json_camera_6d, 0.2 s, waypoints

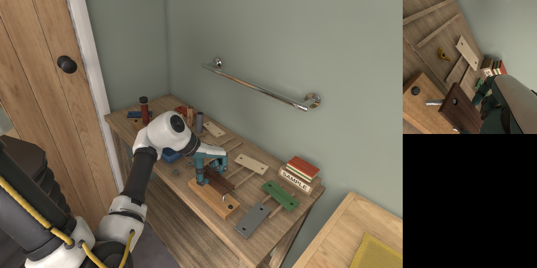R 39 133 661, 25 93 26, 75 -36 55, 26, tips 17 19 108, 17 75 108, 6 45 64, -10 43 56, -22 41 52. Base. Camera 572, 4 -81 -59
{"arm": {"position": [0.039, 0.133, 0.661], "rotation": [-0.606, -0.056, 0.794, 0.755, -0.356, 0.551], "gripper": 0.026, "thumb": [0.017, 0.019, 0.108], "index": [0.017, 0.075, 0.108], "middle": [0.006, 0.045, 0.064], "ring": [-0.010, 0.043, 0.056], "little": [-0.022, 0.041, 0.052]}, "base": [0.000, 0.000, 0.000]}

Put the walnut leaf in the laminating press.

{"arm": {"position": [0.038, 0.148, 0.673], "rotation": [-0.606, -0.056, 0.794, 0.755, -0.356, 0.551], "gripper": 0.011, "thumb": [0.017, 0.036, 0.101], "index": [0.019, 0.058, 0.101], "middle": [0.006, 0.045, 0.064], "ring": [-0.010, 0.043, 0.056], "little": [-0.021, 0.042, 0.052]}, "base": [0.000, 0.000, 0.000]}
